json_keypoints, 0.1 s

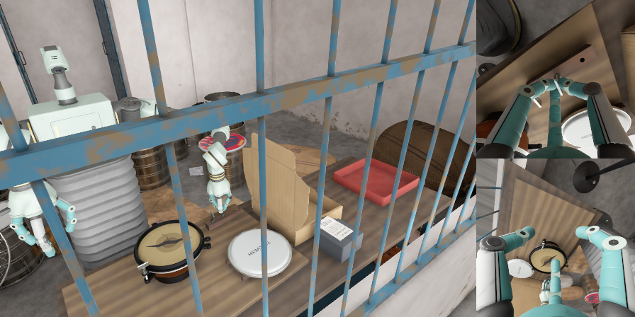R 611 -162 366, 0 -1 -100, -99 11 0, 74, tips 0 -45 146, 39 22 147, -39 22 147. L 442 387 86, -1 2 -100, 2 100 2, 0, tips 0 12 146, 5 -3 146, -5 -4 146. Base. Camera 1303 -79 822, -74 49 -46, 57 82 -6
{"right": {"points": [611.0, -161.4, 485.9, 657.8, -167.1, 366.0, 564.8, -157.0, 365.8], "thumb": [0.0, -44.9, 146.4], "index": [38.8, 22.3, 146.7], "middle": [-38.8, 22.3, 146.7]}, "left": {"points": [444.1, 383.7, 205.6, 442.6, 396.7, 85.8, 442.2, 376.6, 85.4], "thumb": [0.0, 11.9, 146.1], "index": [4.6, -2.5, 145.9], "middle": [-5.4, -4.5, 145.9]}, "base": [0.0, 0.0, 0.000]}

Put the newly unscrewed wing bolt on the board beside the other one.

{"right": {"points": [611.0, -161.6, 486.0, 658.0, -167.1, 366.1, 564.5, -157.0, 365.9], "thumb": [0.0, -44.6, 146.4], "index": [38.8, 22.9, 146.7], "middle": [-38.8, 22.9, 146.7]}, "left": {"points": [444.0, 383.7, 203.9, 442.7, 400.3, 84.2, 442.1, 373.1, 83.6], "thumb": [0.0, 0.9, 140.1], "index": [-8.4, 5.5, 136.8], "middle": [7.7, 3.5, 136.8]}, "base": [0.0, 0.1, 0.000]}
